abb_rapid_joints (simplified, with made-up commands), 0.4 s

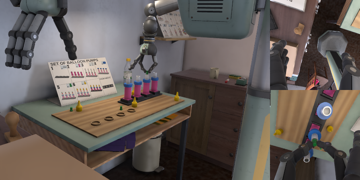R joints 98 70 -117 98 -70 0 104, 466 -460 162, 0 1 -100, 98 22 0, 7, tips 0 -13 144, 23 92 138, 0 11 146, -23 91 138. L joints 156 74 -147 141 -83 15 -120, 333 353 323, 0 0 -100, 0 -100 0, 126, tips 0 76 145, 23 -74 147, 0 -74 147, -23 -74 147. Torso joints 718. Base. Camera -74 724 398, 44 -86 -26, -88 -47 5
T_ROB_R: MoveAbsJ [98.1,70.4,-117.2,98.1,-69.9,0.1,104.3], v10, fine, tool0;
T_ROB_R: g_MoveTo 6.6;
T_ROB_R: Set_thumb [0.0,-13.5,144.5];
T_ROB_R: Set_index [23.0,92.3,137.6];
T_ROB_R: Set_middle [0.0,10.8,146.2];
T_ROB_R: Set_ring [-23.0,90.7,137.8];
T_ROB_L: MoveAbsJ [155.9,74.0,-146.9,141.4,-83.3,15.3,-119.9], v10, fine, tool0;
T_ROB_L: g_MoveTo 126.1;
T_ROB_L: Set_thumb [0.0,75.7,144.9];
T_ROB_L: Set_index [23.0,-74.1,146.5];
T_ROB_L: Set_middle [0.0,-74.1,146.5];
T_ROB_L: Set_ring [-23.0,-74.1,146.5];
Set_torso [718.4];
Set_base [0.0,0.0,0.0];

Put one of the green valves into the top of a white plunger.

T_ROB_R: MoveAbsJ [96.8,69.9,-117.4,97.5,-68.5,-0.2,104.2], v30, fine, tool0;
T_ROB_R: g_MoveTo 3.3;
T_ROB_R: Set_thumb [0.0,-11.7,143.7];
T_ROB_R: Set_index [23.0,92.6,137.4];
T_ROB_R: Set_middle [0.0,9.8,146.2];
T_ROB_R: Set_ring [-23.0,91.5,137.6];
